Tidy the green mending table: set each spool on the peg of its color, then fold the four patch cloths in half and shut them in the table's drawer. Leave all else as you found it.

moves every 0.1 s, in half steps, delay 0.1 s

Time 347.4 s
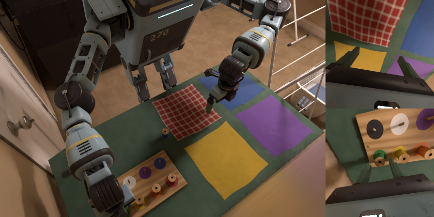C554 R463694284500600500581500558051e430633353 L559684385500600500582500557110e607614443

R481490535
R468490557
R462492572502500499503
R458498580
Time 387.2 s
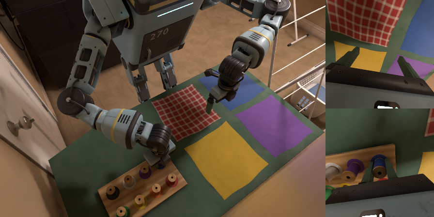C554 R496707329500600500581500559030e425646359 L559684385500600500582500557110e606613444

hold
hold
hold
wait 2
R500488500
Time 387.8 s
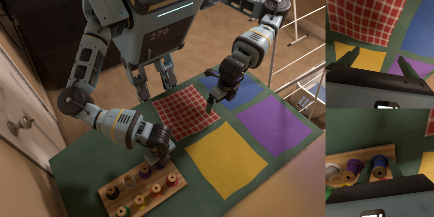C554 R496707329500600500581500559048e425646359 L559684385500600500582500557110e606613444

R500472500
R500456500e496478491
R500448500501500502503
R500452500
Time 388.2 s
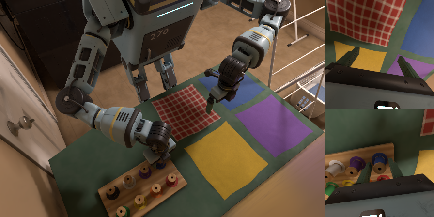C554 R496702329500600499581500559048e425643358 L559684385500600500582500557110e606613444

R500466500
R500484500
hold
hold
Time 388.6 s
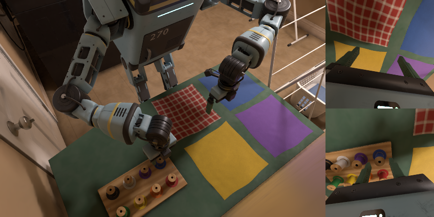C554 R496694329500600500581500559051e425640357 L559684385500600500582500557110e606613444

hold
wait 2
B496499503
B485496512
R497498502 B471491523
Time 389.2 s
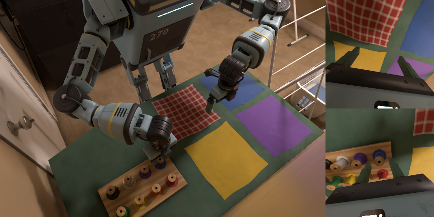C554 R497694329499600500581500559051e425640357 L560684386500600500582500558110e606613444

B457487534
B448484540
B446483543
B450485540
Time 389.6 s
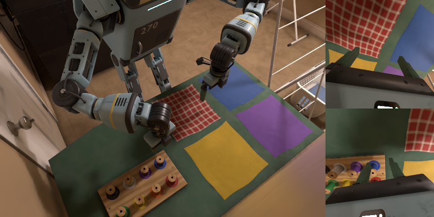C554 R496694343500600500574500567051e422640362 L553684406500600500575500566110e595613466

B459488533
B471491523
B487496511
hold
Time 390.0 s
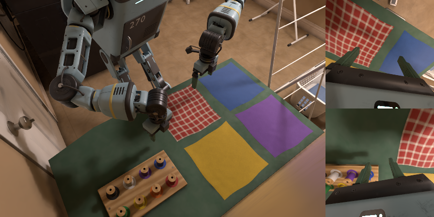C554 R494693355500600500568500574051e419640368 L545683422500600500569500572110e581613488

hold
hold
hold
hold
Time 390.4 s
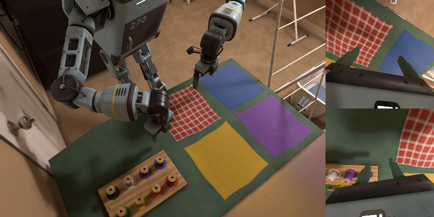C554 R495694354499600500568500574051e419640368 L546684421500600500569500572110e580613488

hold
hold
hold
hold
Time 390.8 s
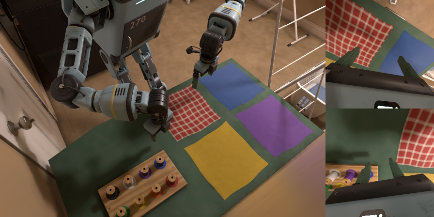C554 R495694354500600500568500574051e419640368 L546684421500600500569500572110e580613488

hold
hold
L499500496500504500500
L497500492499510498500
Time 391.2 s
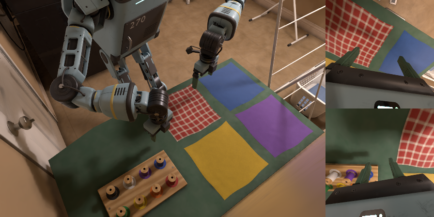C554 R495694354500600500568500574051e419640368 L546684421500600500569500572110e580613488

L494500489497518500500e496514495
L492500486496524498500e496524495
L491502482496528498500e494526492
L489500478495532496500e490526490
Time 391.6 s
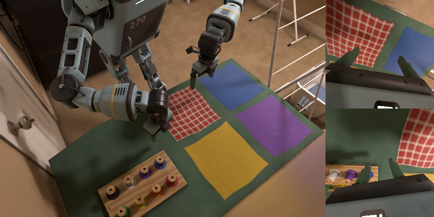C554 R495694354500600500568500574051e419640368 L545684419501600498579501561110e579616487

L489498476495536496500e490530493
L489500473495542496500e487534490
L488502471495544496500e486538488
L488500471494546495500e484540489
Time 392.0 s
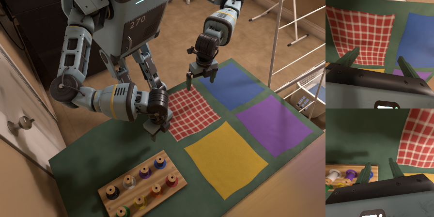C554 R495694354499600500568500574051e419640368 L542684413502600494593500536110e577622485

L491500472492548493500e483542490
L492502473494548492500e480546490
L495502474495548494500e477546490
L496504475497550492500e474548492
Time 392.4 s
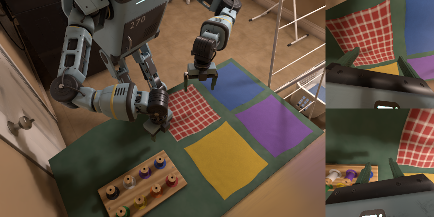C554 R495694354500600500568500574051e419640368 L540684407503599489600497501110e573631483

L500504477497548492500e472548493
L501508482500546493500e471548495
L505512486501544492500e472546496
L506514491502542493500e470546497
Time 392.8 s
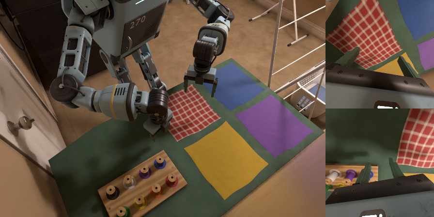C554 R495694354500600500568500574051e419640368 L541685403504599487594492467110e567642481

L509518496502540493500e470546500
L510518500504540495500e471542502
L511522504506538495500e471540502
L508524507508534497500e471536502
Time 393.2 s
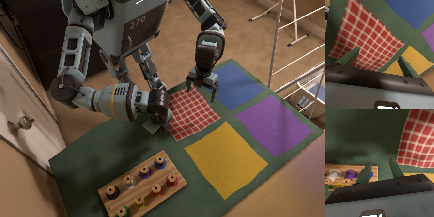C554 R495694354500600500568500574051e419640368 L543689403504599488579490440110e561651481

L509524508509530498500e472534503
L508524511507528500500e472530503
L508526514507524500500e476528505
L505522514507522500500e478522504
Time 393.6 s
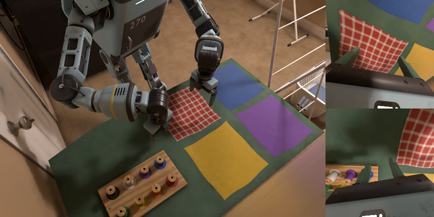C554 R495694354500600500568500574051e419640368 L545694405502600494564494423110e555659481

L502520513508518501500e481520502
L503516510507516502500e484516502
L504514509504512502500e488512504
L502510506503508500500e492508503
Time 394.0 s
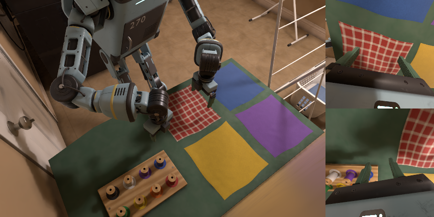C554 R495694354500600500568500574051e419641368 L545699407500600499553499415110e551663482

L501506504e496504501
hold
L500498500
hold
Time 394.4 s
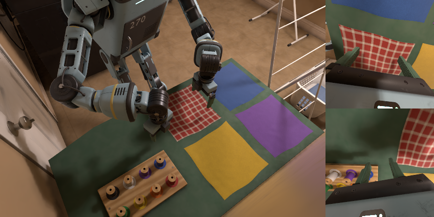C554 R495694354500600500568500574051e419640368 L546700408500600500551500414110e550664482

hold
R502502506500492500500 L500502500500500500497
R505506514500484500497 L500502500500500500490
R509508521500476500500 L500504500
R509510526500470500500 L500506500500500500493
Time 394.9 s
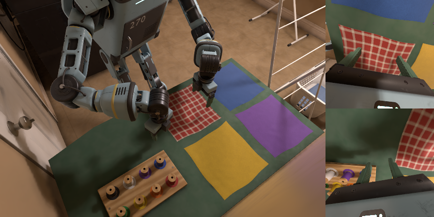C554 R495695356499600500562500579048e419641368 L546700408500600500551500414100e550664482

R510512530500468500500 L500508500
R510512530500466500500 L500508500500500500494
R512512529500466500500 L500506500
R512512529500466500500 L500506500500500500493
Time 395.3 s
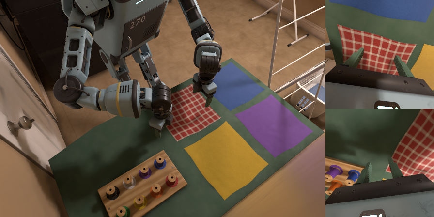C554 R498697362499600500541500591048e421642368 L546701408500600500551500414087e550664483

R509512528500466500500 L500506500
R509512528500466500500 L500506500500500500494
R510512530502466499500 L500506500
R510510530502468499497 L500506500500500500493
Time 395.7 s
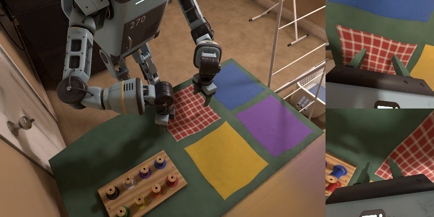C554 R500700369500600500516500599048e423644369 L545703408500600500551500414074e549665483

R509512528500468500497 L500506500
R511512527500466500500 L500506500500500500493
R512512529500466500500 L500508500
R512510529500466500500 L500506500500500500494
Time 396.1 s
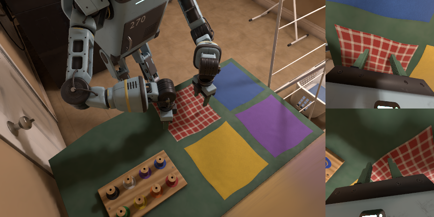C554 R502702375500600500491500600045e425645369 L545704408500600500551500414060e549665483

R509512528500466500500e513500500 L500506500
R509512528500466500500 L500506500500500500493
R510510530500468500500 L500506500
R511510527500468500500 L502506499500500500497
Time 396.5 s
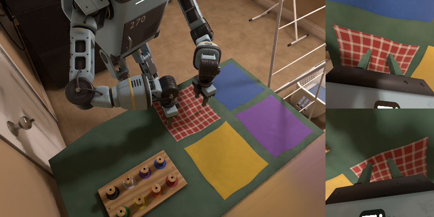C554 R504705381500600500466500594045e428646370 L545706408500600500551500414047e549665483

R509510521500474500500 L500506500
R506506515500482500500 L500504500
R504502509500490500500
L500500500
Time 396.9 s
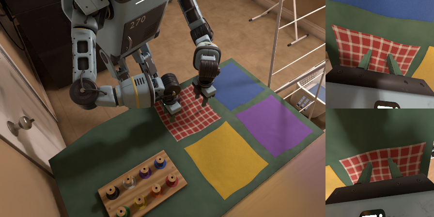C554 R506706385500600500450500587045e431647370 L546707408500600500551500414044e549666483

hold
hold
R498506501 L501506502
R498512501 L501512504
R498518501 L503518508
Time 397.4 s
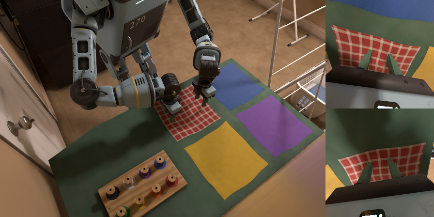C554 R506707385499600500450500586045e431647370 L546707409500600500551500414044e549666484

R500518500 L503518508
R498516501 L502516506
R500510500 L501512502
R500508500 L503510500
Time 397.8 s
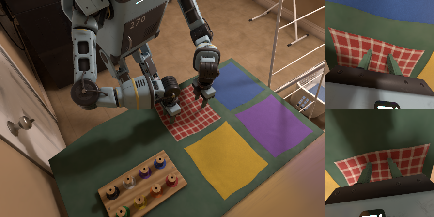C554 R506711386499600500450500587045e431649371 L546711410500600500551500414044e549668485

R500510500502500499497 L500510500
R500512500 L500508500
R500512500500500500500
L500510500
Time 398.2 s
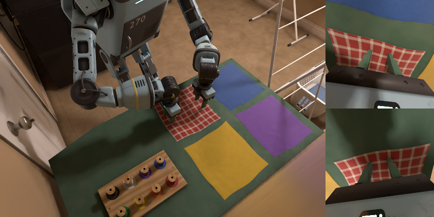C554 R506711385500600500450500587043e431649371 L546712410500600500551500414044e549668485

hold
hold
R500512500500500500494 L500508500500500500493
R500512500500500500490 L500508500500500500490
L502508499498500501490
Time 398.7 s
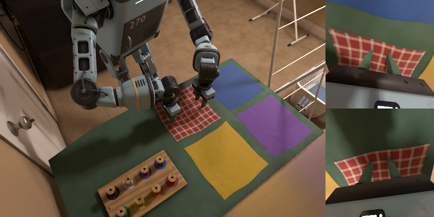C554 R506711386500600500450500587034e431649371 L546712410500600501550500414035e549668485

R500510497500500500497
hold
R500510497500500500492 L503508498500500500495
hold
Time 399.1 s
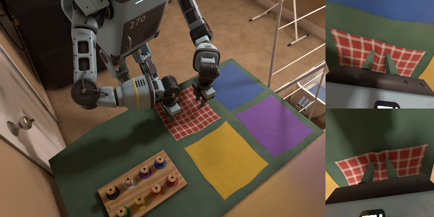C554 R506711386500600500450500587025e431649371 L546712410500600500550500414026e549668486

R500510500502500499494 L502508499499500498493
hold
R499512498500500500492 L502508499500500500493
hold
